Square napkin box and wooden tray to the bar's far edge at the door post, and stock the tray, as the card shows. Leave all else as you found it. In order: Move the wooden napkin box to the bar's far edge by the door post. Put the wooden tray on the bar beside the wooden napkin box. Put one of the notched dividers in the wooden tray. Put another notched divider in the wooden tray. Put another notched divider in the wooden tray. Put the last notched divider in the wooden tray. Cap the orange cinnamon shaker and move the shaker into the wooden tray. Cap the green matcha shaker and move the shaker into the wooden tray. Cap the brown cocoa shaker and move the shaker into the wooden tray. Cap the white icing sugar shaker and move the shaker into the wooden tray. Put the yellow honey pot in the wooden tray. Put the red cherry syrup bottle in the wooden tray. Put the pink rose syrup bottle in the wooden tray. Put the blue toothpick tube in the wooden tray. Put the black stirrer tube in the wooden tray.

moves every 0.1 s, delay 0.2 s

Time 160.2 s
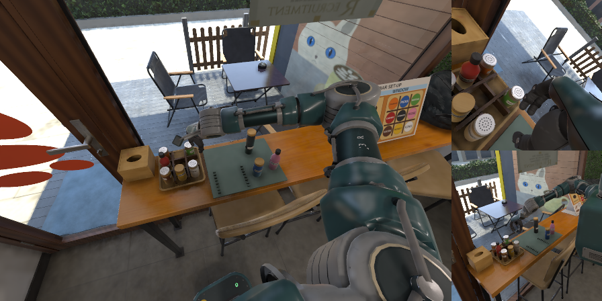C550 R473619363499600504443496582033t515523624i524571626m506571625r490540565l478539559e566552331 E475550

R557501500
R557500500499500499500
R557500500
R556499501
R557499501499500500500
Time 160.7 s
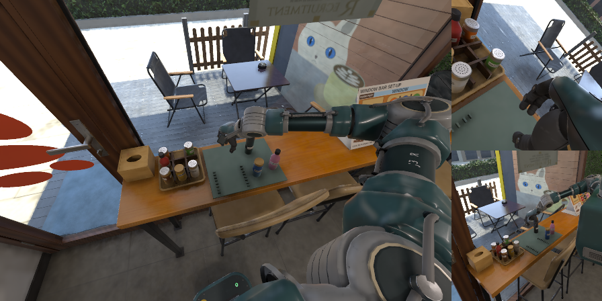C550 R503619364499600503443497582033t515523624i524571626m506571625r490540566l478539559e591551315 E475550

R557499501
R557500501
R556500501
R555500501499500499500e517502465
R550501500e513503470
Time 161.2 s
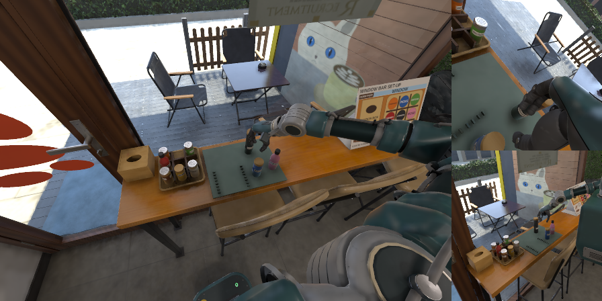C550 R533620365499600502442498582033t515523624i524571626m506571625r490540566l478539559e607551295 E475550

R537505500e508502480
R523509499e503500490
R510507499e500501496
R502503499
hold
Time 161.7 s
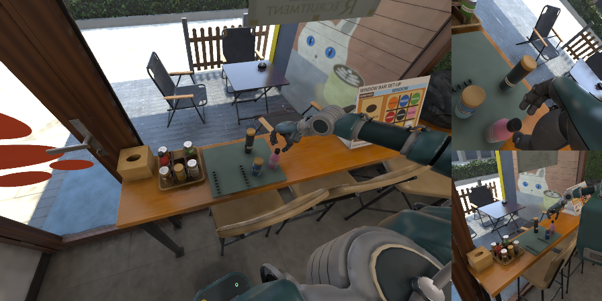C550 R553622366499600500442499581033t515523624i524571626m506571625r490540566l478539559e613551283 E475550

hold
R499507499500500499500
R499515500
R499518499
R499514499
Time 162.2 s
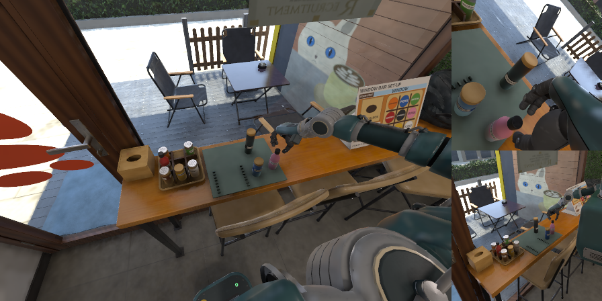C550 R553624366500600500442500581033t515523624i524571626m506571625r490540566l478539559e613551283 E475550

R499507498
hold
hold
Rt500503500i500497500m500498501
Rt500509500i500491500m500492501
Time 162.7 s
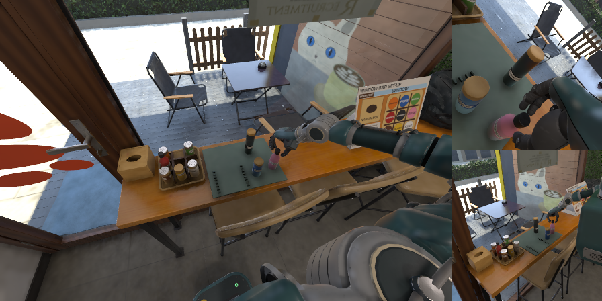C550 R553629366500600500442500582033t515523624i524571626m506571625r490540566l478539559e612551285 E475550

Rt500503500i500496500m500497500
Rt501511498i499494499m500495498r500500499l501500499
R499500498t500501500i499497500m500497500r500500501l501500500
Rt500503500i500495500m500496500
Rt500497501i500501500m500496501r500500501
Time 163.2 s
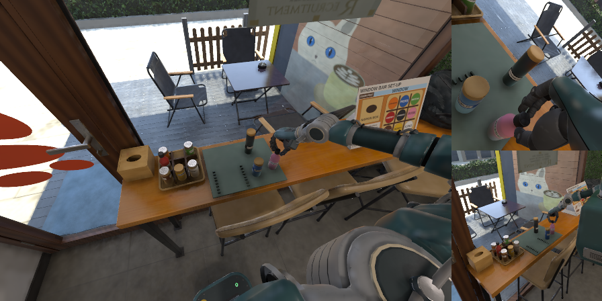C550 R553629366500600500442500582018t515531624i524564625m506565625r490540565l479539559e612551285 E475550

Rt501511497i499495498m500496498r500500499
Rt503525490i498488495m499491495r500500497l500500498
Rt503529488i498485495m499489494
R499497498t502520492i498487496m499493496r500500497l501500497
R499488498t503521492i497485495m500492497r500500497
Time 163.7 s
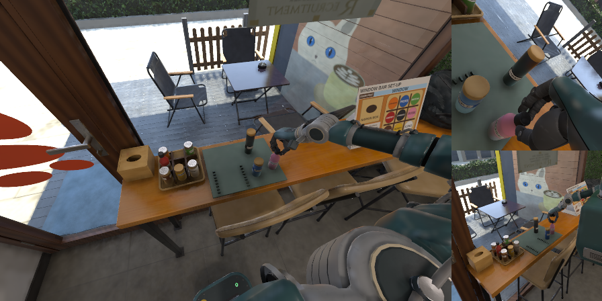C550 R553629366500600500442500582013t515534623i524563625m506559624r490540565l479539558e612551285 E475550

R498476499t503520493m500493497r500500497l501501497
R495462499i497483494r500500497
R491453499
R483450499t502521492m500493497r500500497l500500498
R473454500t503523491m500492497l500500498
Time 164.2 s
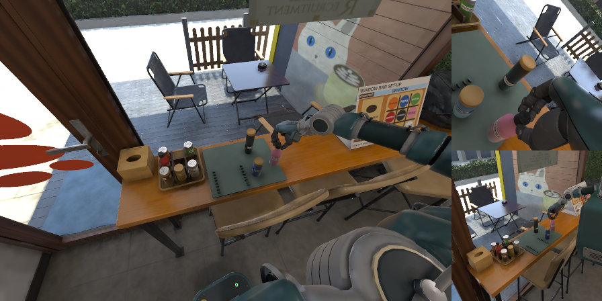C550 R552621366500600500442500582012t515534623i524564625m506559624r490540561l479540555e613551282 E475550

R461463500r500501497
R453473501t503521492m500493497l500501499
R448485501t502520493i497484495m500494497l500501499
R446493501t502519493i498485495r499501499
R445500500t502518494m500495498l500501499
